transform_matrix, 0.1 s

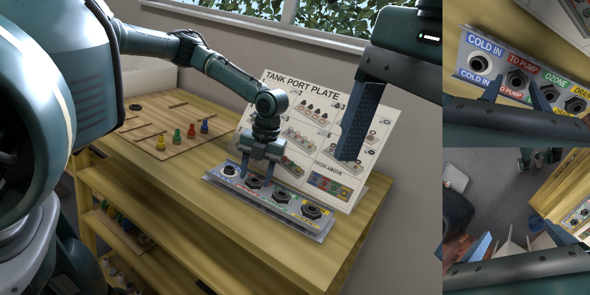R 383 -290 1226, 0 0 -100, 0 100 0, 110. L 483 182 912, 0 0 -100, 82 -58 0, 55. Base. Camera 198 -449 1341, 24 85 -46, 97 -20 13
right matrix: -1.000 0.000 0.000 0.383 0.000 1.000 0.000 -0.290 0.000 0.000 -1.000 1.226; gripper: 0.110
left matrix: 0.578 0.816 -0.002 0.483 0.816 -0.578 0.001 0.182 0.000 -0.002 -1.000 0.912; gripper: 0.055
base: 0.000 0.000 0.000

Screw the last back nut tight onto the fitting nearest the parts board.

right matrix: -1.000 0.000 0.000 0.383 0.000 1.000 0.000 -0.291 0.000 0.000 -1.000 1.226
left matrix: 0.451 0.893 -0.002 0.472 0.893 -0.451 0.001 0.201 0.000 -0.002 -1.000 0.937
